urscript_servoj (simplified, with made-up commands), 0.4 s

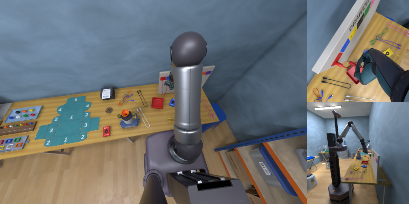R joints -5 38 -15 106 29 21 60, 566 -17 225, 25 59 -76, 17 -81 -57, 0, tips 18 39 107, 19 52 108, 6 45 62, -10 43 56, -22 42 51. Torso joints 791. Base. Camera 10 147 901, 51 -5 -86, -10 -99 0
servoj([-0.0880, 0.6685, -0.2571, 1.8479, 0.5011, 0.3716, 1.0548])
rq_move(255)
set_thumb([0.018, 0.039, 0.107])
set_index([0.019, 0.052, 0.108])
set_middle([0.006, 0.045, 0.062])
set_ring([-0.010, 0.043, 0.056])
set_little([-0.022, 0.042, 0.051])
set_torso([0.791])
set_base([0.000, 0.000, 0.0000])

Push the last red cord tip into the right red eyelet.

servoj([-0.0974, 0.6745, -0.2653, 1.8421, 0.5096, 0.3746, 1.0790])
set_thumb([0.020, 0.056, 0.096])
set_index([0.022, 0.037, 0.098])
set_ring([-0.010, 0.043, 0.055])
set_little([-0.022, 0.042, 0.050])
set_base([0.000, 0.000, 0.0002])
